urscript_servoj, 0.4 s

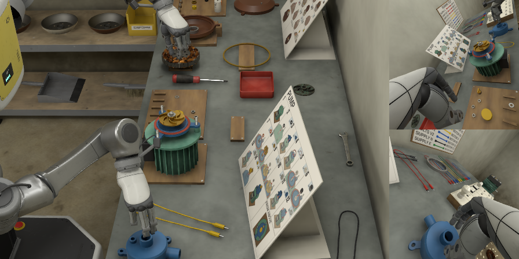R joints 32 63 -45 122 35 -112 121, 556 -417 105, 1 0 -100, 34 -94 0, 43, tips 14 21 134, 26 81 135, 7 81 135, -11 43 71. L joints 104 80 -118 128 70 -24 35, 582 233 225, 0 0 -100, -71 70 0, 10, tips 15 -32 134, 17 -69 136, 7 -47 80, -11 -43 71. Torso joints 723. Base. Camera 798 -1569 1246, -7 80 -59, 100 6 -4
servoj([0.5577, 1.1016, -0.7897, 2.1332, 0.6029, -1.9516, 2.1179]) # right
rq_move(149) # right
set_thumb([0.014, 0.021, 0.134]) # right
set_index([0.026, 0.081, 0.135]) # right
set_middle([0.007, 0.081, 0.135]) # right
set_ring([-0.011, 0.043, 0.071]) # right
servoj([1.8160, 1.4006, -2.0615, 2.2346, 1.2256, -0.4222, 0.6028]) # left
rq_move(230) # left
set_thumb([0.015, -0.032, 0.134]) # left
set_index([0.017, -0.069, 0.136]) # left
set_middle([0.007, -0.047, 0.080]) # left
set_ring([-0.011, -0.043, 0.071]) # left
set_torso([0.723])
set_base([0.000, 0.000, 0.0000])

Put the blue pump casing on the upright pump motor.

servoj([0.6484, 1.1083, -0.8987, 2.0556, 0.7432, -2.0128, 2.3943]) # right
set_ring([-0.010, 0.043, 0.072]) # right
servoj([1.8212, 1.3992, -2.0656, 2.2325, 1.2436, -0.4173, 0.5818]) # left
set_index([0.016, -0.069, 0.135]) # left
set_base([0.000, 0.000, -0.0003])
